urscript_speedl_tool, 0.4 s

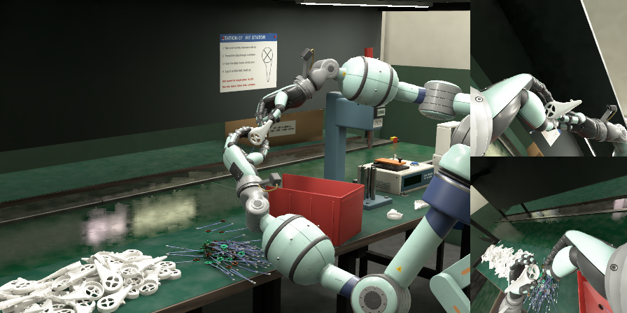R 72 251 1606, -33 58 -74, -80 24 55, 0, tips 15 40 124, 17 53 124, 7 45 63, -10 42 57. L 45 274 1552, 42 -38 82, 86 46 -23, 33, tips 15 -19 124, 24 -68 126, 5 -67 126, -10 -43 56. Camera 539, 0 20 98, 100 0 0

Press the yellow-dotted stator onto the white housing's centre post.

speedl(in_tool([0.015, -0.007, 0.053, 0.00, 0.00, 0.00]), a=5) # right
rq_move(255) # right
set_thumb([0.000, 0.000, 0.000]) # right
set_index([0.000, 0.000, 0.000]) # right
set_middle([0.000, 0.000, 0.000]) # right
set_ring([0.000, 0.000, 0.000]) # right
speedl(in_tool([0.000, 0.000, 0.000, 0.00, 0.00, 0.00]), a=5) # left
rq_move(206) # left
set_thumb([0.000, 0.000, 0.000]) # left
set_index([0.000, 0.000, 0.000]) # left
set_middle([0.000, 0.000, 0.000]) # left
set_ring([0.000, 0.000, 0.000]) # left
